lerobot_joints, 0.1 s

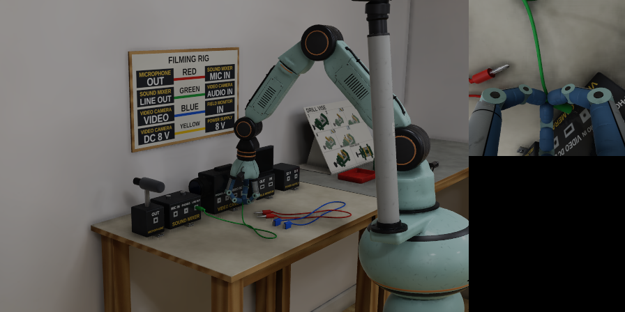R joints -14 30 109 -6 30 17, 466 119 40, 8 0 -100, 100 3 8, 4, tips 0 -10 133, 9 5 132, -9 5 132. Torso joints 287. Base. Camera -743 1527 603, 65 -73 -21, -75 -66 0
{"j1.pos": -14.4, "j2.pos": 29.5, "j3.pos": 108.7, "j4.pos": -5.5, "j5.pos": 30.3, "j6.pos": 17.0, "grip.pos": 3, "thumb_x.pos": 0.0, "thumb_y.pos": -9.9, "thumb_z.pos": 132.8, "index_x.pos": 8.8, "index_y.pos": 4.7, "index_z.pos": 132.5, "middle_x.pos": -9.1, "middle_y.pos": 4.8, "middle_z.pos": 132.4, "t1.pos": 287.2, "forward.pos": 0.0, "left.pos": 0.0, "turn_left.pos": 0.0}

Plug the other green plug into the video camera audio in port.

{"j1.pos": -14.4, "j2.pos": 30.1, "j3.pos": 108.1, "j4.pos": -5.9, "j5.pos": 30.4, "j6.pos": 19.7, "grip.pos": 0, "thumb_x.pos": 0.0, "thumb_y.pos": -10.6, "thumb_z.pos": 133.4, "index_x.pos": 3.2, "index_y.pos": 3.6, "index_z.pos": 129.1, "middle_x.pos": -3.2, "middle_y.pos": 4.2, "middle_z.pos": 129.2, "t1.pos": 287.2, "forward.pos": 0.0, "left.pos": 0.0, "turn_left.pos": 0.0}
